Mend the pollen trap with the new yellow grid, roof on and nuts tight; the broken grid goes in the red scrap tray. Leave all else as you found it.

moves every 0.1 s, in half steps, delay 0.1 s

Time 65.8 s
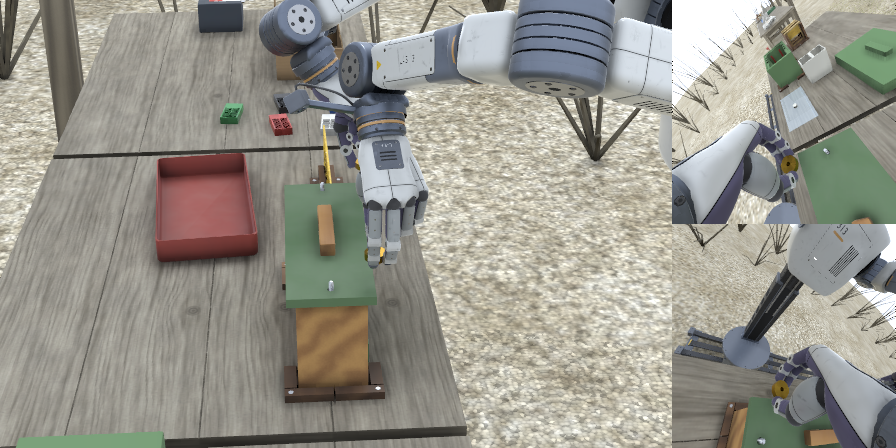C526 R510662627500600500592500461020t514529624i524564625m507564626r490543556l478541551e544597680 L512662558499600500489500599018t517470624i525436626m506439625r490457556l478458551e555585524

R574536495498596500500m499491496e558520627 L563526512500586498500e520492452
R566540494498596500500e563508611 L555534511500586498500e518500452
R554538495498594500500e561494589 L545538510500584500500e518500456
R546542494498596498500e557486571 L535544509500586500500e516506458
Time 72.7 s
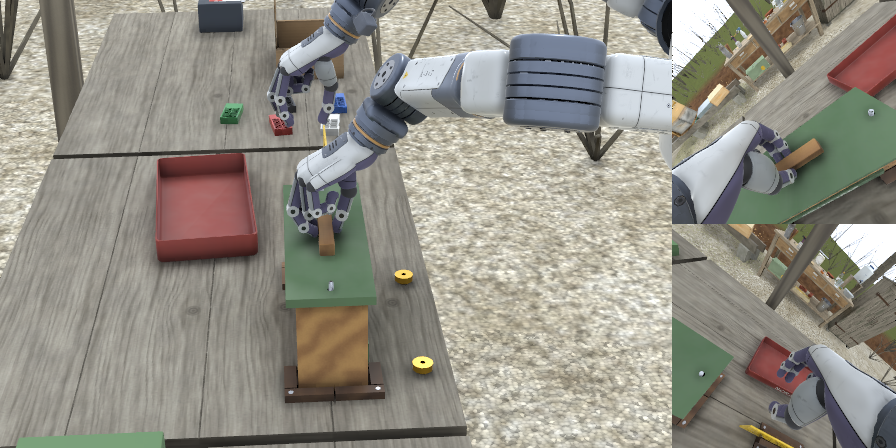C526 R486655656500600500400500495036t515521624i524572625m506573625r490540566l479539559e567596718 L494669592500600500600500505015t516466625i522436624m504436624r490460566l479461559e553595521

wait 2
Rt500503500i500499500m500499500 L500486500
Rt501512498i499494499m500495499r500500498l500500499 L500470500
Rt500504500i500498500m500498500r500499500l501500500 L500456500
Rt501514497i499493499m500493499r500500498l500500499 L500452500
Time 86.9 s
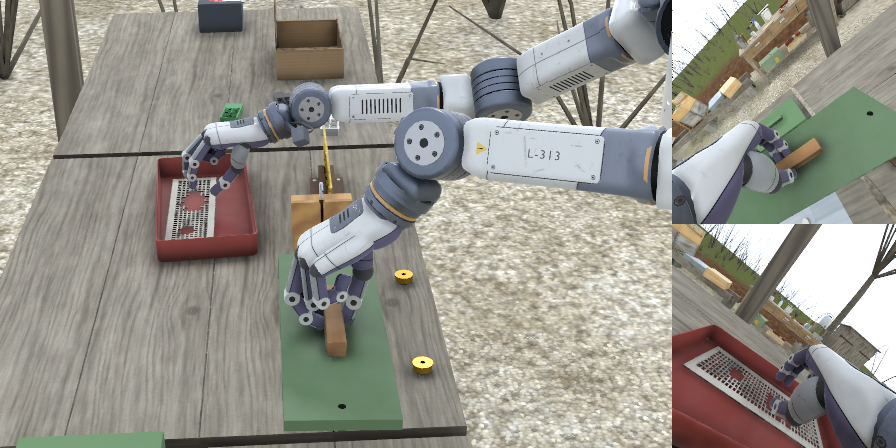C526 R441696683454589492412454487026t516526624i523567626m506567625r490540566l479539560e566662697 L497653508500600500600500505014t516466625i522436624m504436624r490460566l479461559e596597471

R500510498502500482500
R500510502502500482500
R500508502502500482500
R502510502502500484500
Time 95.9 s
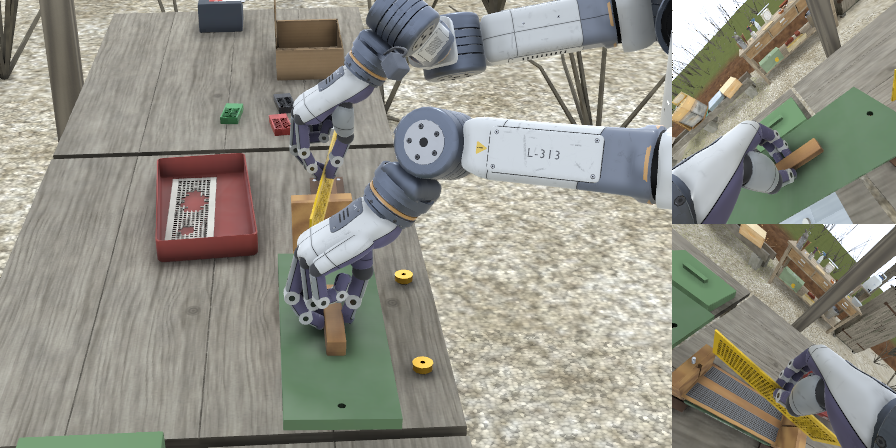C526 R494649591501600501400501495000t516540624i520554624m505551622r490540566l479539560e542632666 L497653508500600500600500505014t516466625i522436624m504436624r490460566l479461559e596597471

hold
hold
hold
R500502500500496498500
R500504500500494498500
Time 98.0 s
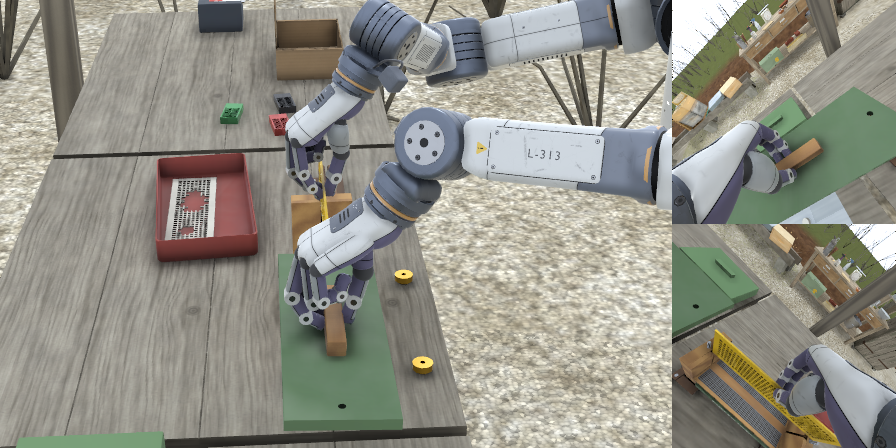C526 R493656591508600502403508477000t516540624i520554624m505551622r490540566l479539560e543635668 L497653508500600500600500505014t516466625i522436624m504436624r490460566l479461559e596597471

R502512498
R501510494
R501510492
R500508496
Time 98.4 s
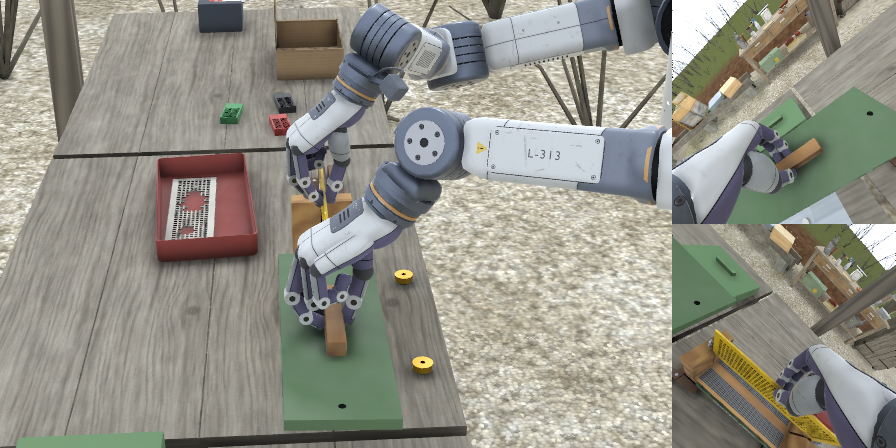C526 R493658590508600502403508477000t516540624i520554624m505551622r490540566l479539560e543636668 L498653508500600500600500505014t516466625i522436624m504436624r490460566l479461559e596597471

R500510500498500500500
R500510504
R500512504496500500500
R500510504496500500500
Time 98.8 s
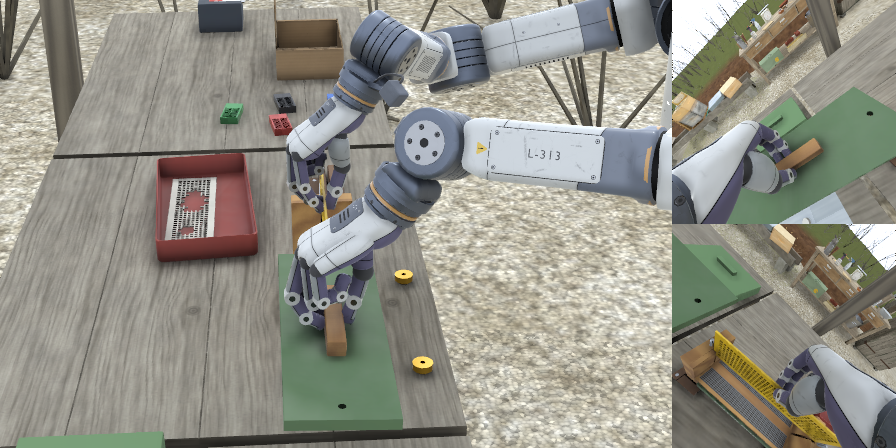C526 R493660590508600502403508477000t516540624i520554624m505551622r490540566l479539560e543637668 L497653508500600500600500505014t516466625i522436624m504436624r490460566l479461559e596597471

R500512504496500498500
R500510504496500498500
R501512506496500500500
R501512506494500501500
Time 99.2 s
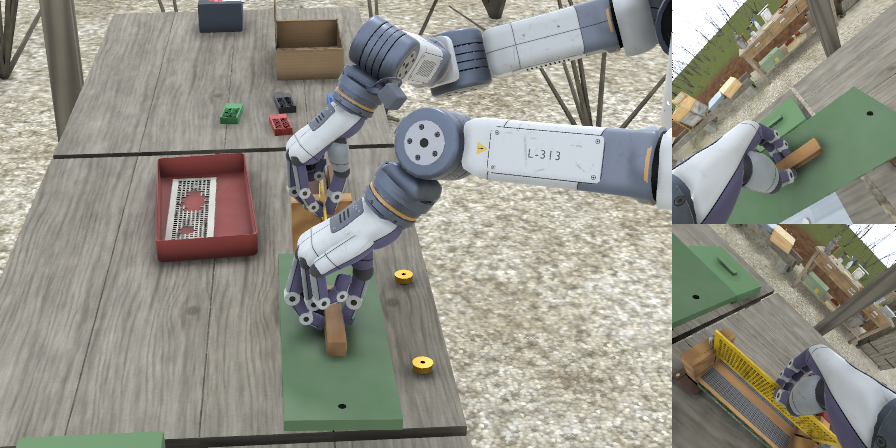C526 R493662590509600499403508477000t516540624i520554624m505551622r490540566l479539560e544639669 L497653508500600500600500505014t516466625i522436624m504436624r490460566l479461559e596597471

R501512506
R500512504496500500500
R500512502498500500500
R500512500
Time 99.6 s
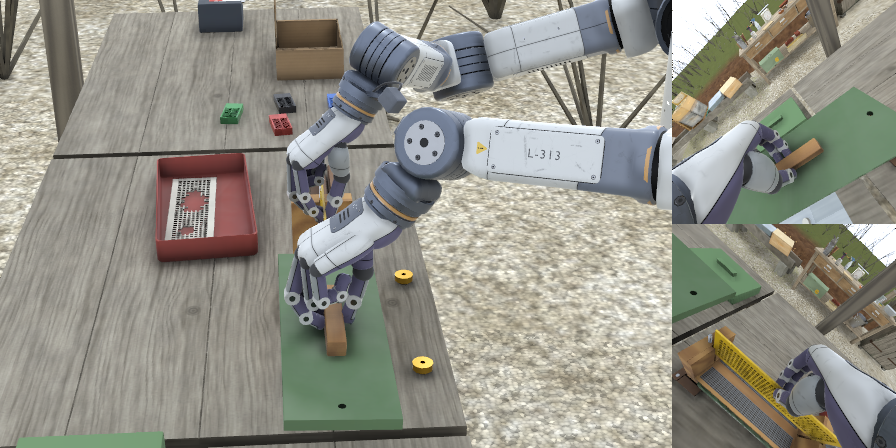C526 R493665591508600496403507477000t516540624i520554624m505551622r490540566l479539560e545641671 L497653508500600500600500505014t516466625i522436624m504436624r490460566l479461559e596597471

R500512500
R500512500
R502512500
R500512500
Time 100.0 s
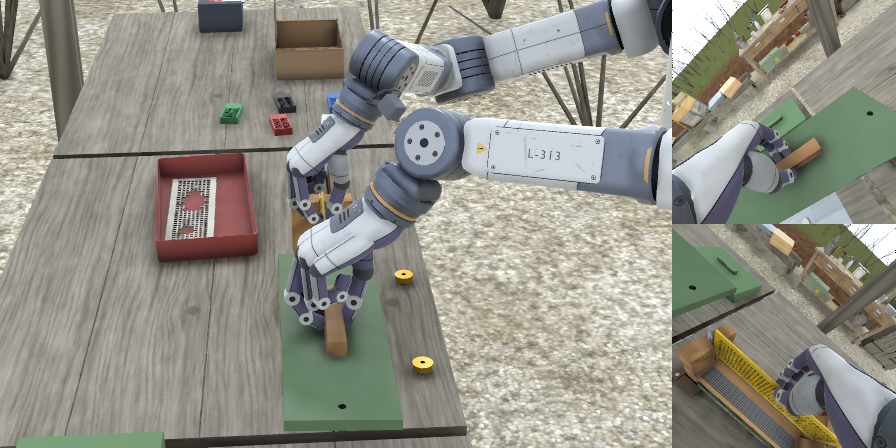C526 R493667591508600496403507477000t516540624i520554624m505551622r490540566l479539560e546643672 L498653508500600500600500505014t516466625i522436624m504436624r490460566l479461559e596597471

R500512500
R500512502
R500512502
R500512500
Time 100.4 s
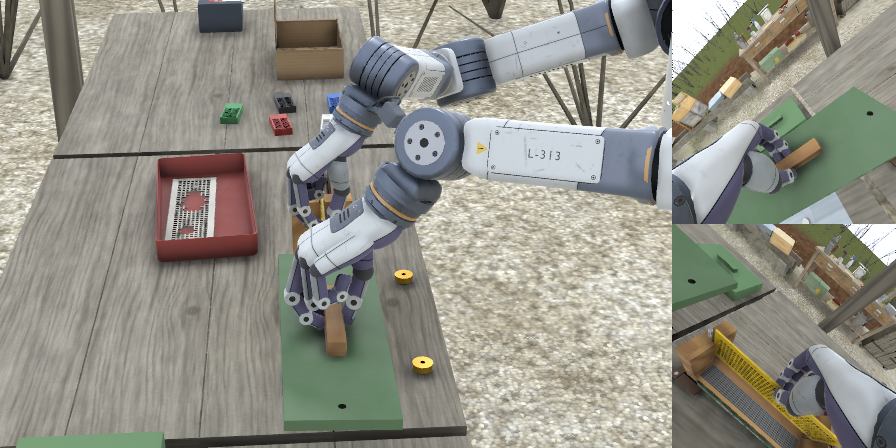C526 R493670591508600496403507477000t516540624i520554624m505551622r490540566l479539560e546644672 L498653508500600500600500505014t516466625i522436624m504436624r490460566l479461559e596597471

R500514500
R502512500
R500512500
R500512500
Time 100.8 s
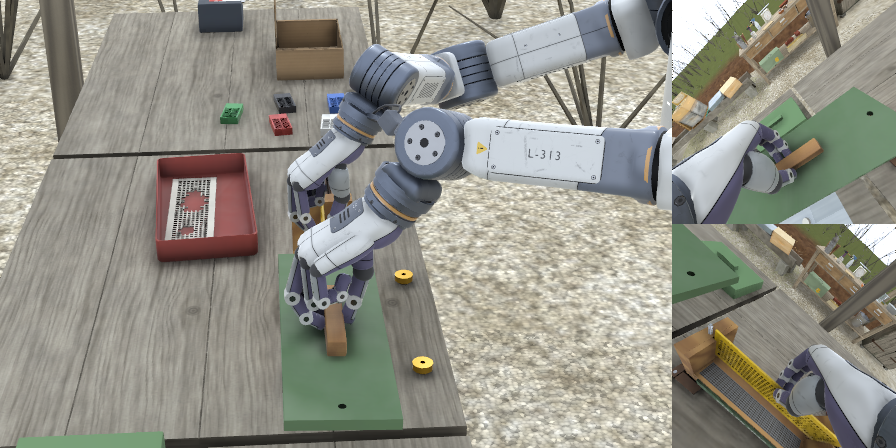C526 R493672591508600496403507477000t516540624i520554624m505551622r490540566l479539560e547646672 L498653508500600500600500505014t516466625i522436624m504436624r490460566l479461559e596597471

R500512500
R500512502
R500512502
R500514500
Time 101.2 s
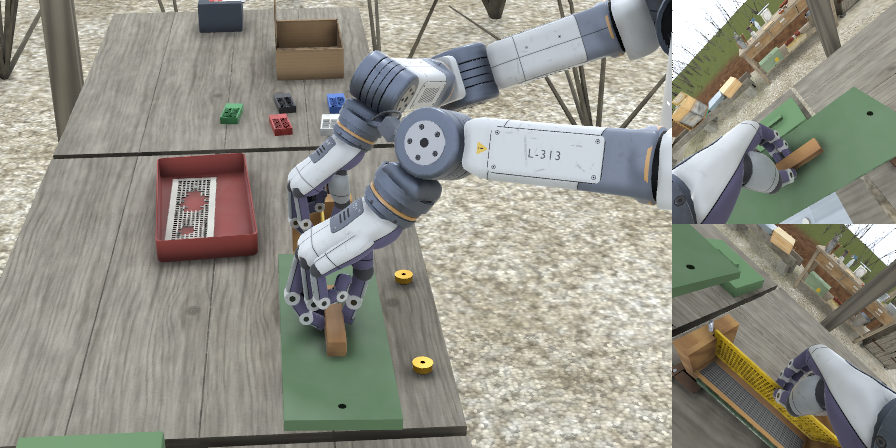C526 R493674591508600496403507477000t516540624i520554624m505551622r490540566l479539560e547647672 L498653508500600500600500505014t516466625i522436624m504436624r490460566l479461559e596597471

R500514500
R500512500
R500508500
R500504500
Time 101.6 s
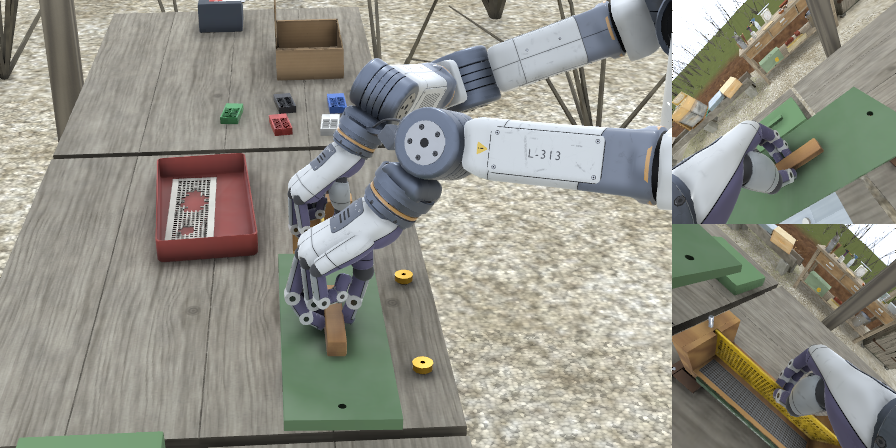C526 R493677591508600496403507477000t516540624i520554624m505551622r490540566l479539560e548648672 L498653508500600500600500505014t516466625i522436624m504436624r490460566l479461559e596597471

hold
hold
Rt498503499i500492497m500499500
Rt499501500i500496499
Rt500500499i500501500m500501500
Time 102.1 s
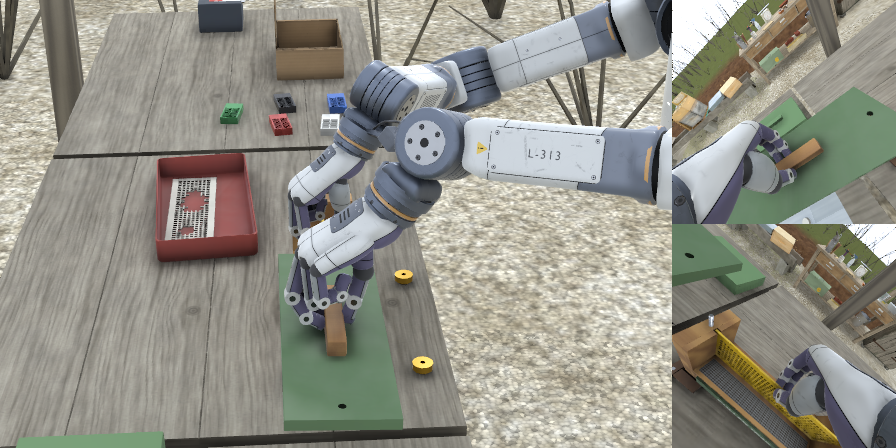C526 R493677591508600496403507477000t516540624i520554624m505551622r490540566l479539560e548648672 L498653508500600500600500505014t516466625i522436624m504436624r490460566l479461559e596597471

Rt500499499i499503500m500503499
Rt500497499i499505500m500505500
Rt500486500i500515501m500515502
Rt499479500i502520501m500520503
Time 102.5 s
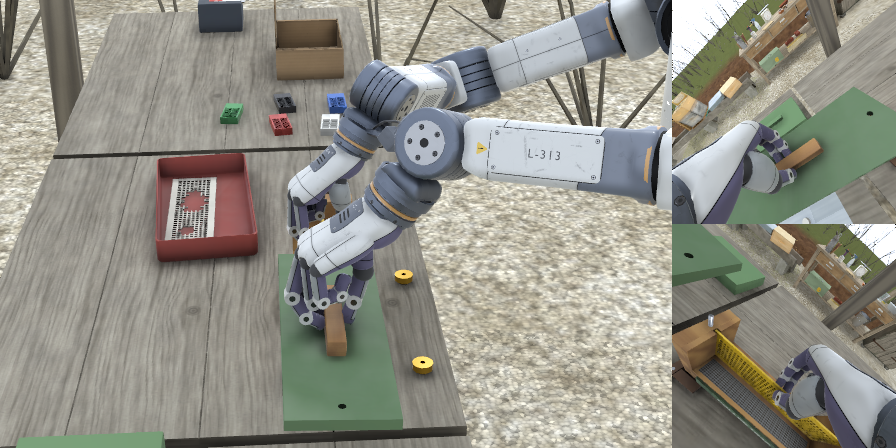C526 R493677591508600496403507477003t516537624i520556624m505554622r490540566l479539560e548648672 L498653508500600500600500505014t516466625i522436624m504436624r490460566l479461559e596597471

Rt499483501i503516501m501518503
Rm501510501
Ri502503500m501504500
hold
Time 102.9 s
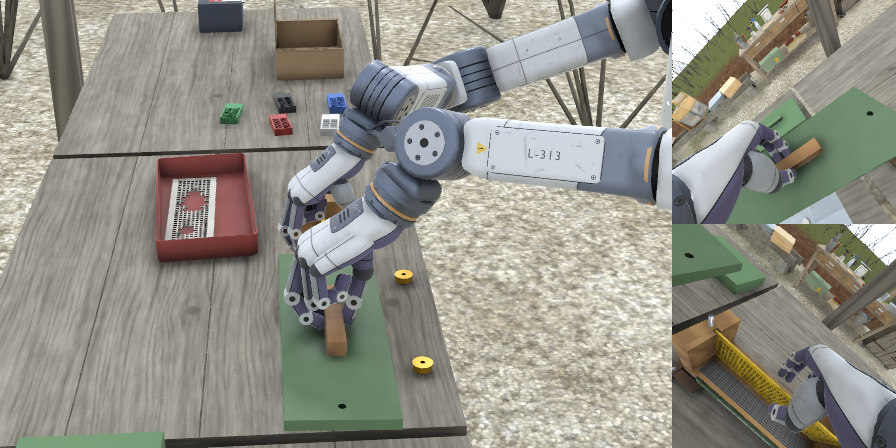C526 R493677591508600496403507477042t515518624i522575625m506574625r490540566l479539560e548648672 L498653508500600500600500505014t516466625i522436624m504436624r490460566l479461559e596597471

hold
Rm500501500
hold
L500496502
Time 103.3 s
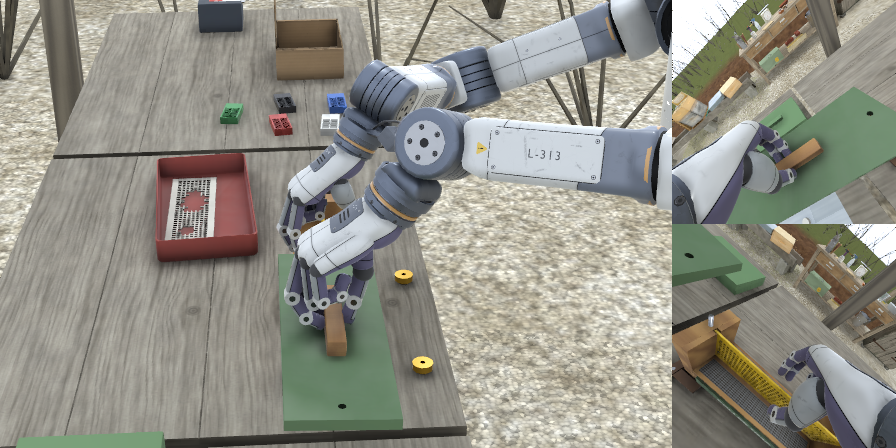C526 R493677591508600496403507477044t515517625i523576625m506576625r490540566l479539560e548648672 L498653508500600500600500505014t516466625i522436624m504436624r490460566l479461559e596597471

R500482500e494484503 L500496518
R500458502 L498494542
R498444520500502500500 L497494575
R495448549500504502500 L497494601e455476532
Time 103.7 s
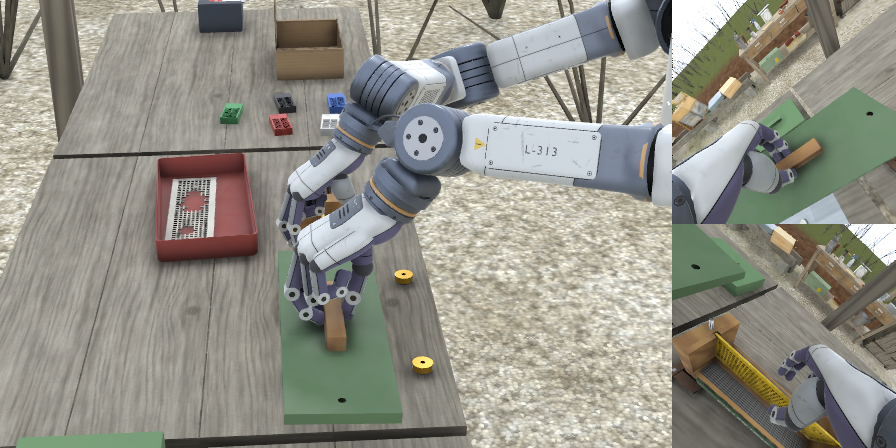C526 R493674591508600496403507477045t515517625i523576625m506576625r490540566l479539560e547646673 L497653511500600500600500505014t516466625i522436624m504436624r490460566l479461559e594596471

R491460575502506502500 L497494617500502498500e444472543
R489472591502506504500 L495492623e439470552
R489482599502506502500 L493492623502500498500e435476556
R487488602502508504500 L495494623e436476562
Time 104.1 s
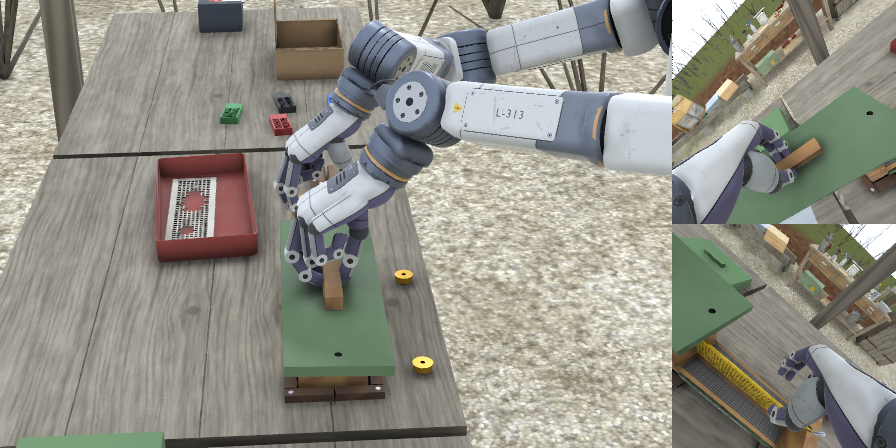C526 R492666603507600496402506480045t515517625i523576625m506576625r490540566l479539560e548643681 L497652531501600500600499504014t516466625i522436624m504436624r490460566l479461559e584592479

R487492600502508504500 L495496621502500498500e436480568
R487494600502508504500 L495498623e437482574
R487492602502508502500 L493498623e437486580
R487494602502508502500 L495502621500500498500e442488584
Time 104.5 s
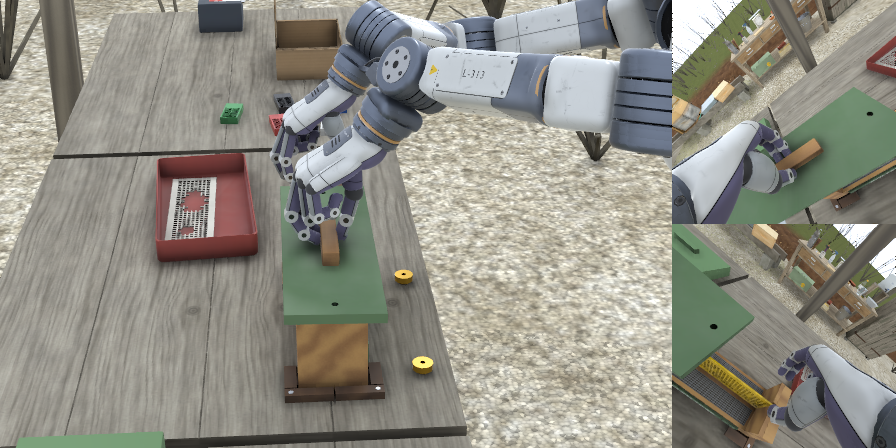C526 R489664623504600498401504485045t515517625i523576625m506576625r490540566l479539560e553641695 L496651555502600501600498504014t516466625i522436624m504436624r490460566l479461559e572588492

R487496600502506504500 L495504621e444492590
R489498601502506504500 L495508621502500498500e448496593
R489498595502508504500 L496518609e456506585
R490498589502508502500 L496530589e465514572
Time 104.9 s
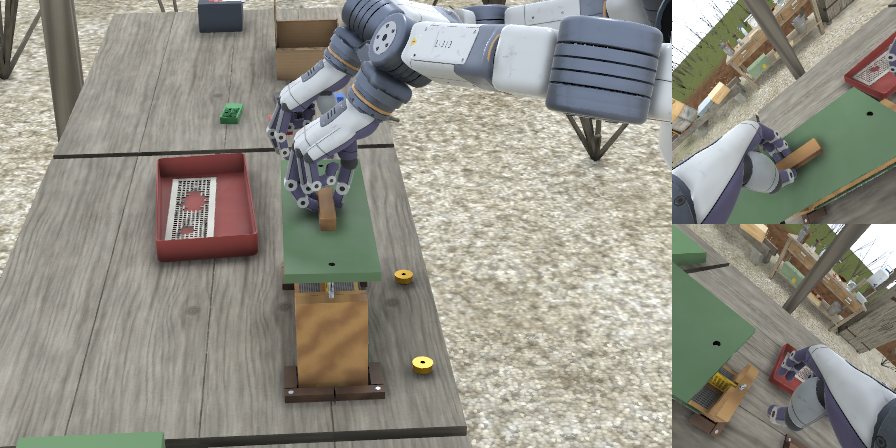C526 R487663640502600499401502489045t515517625i523576625m506576625r490540566l479539560e560640707 L495652576503600501600497504014t516466625i522436624m504436624r490460566l479461559e561586509

R490498569502506502500 L497532557e476516546
R493498549 L500530526e486514525
R496498524500502502500 L500520504e494510505
R499498512 L502512496e498506500
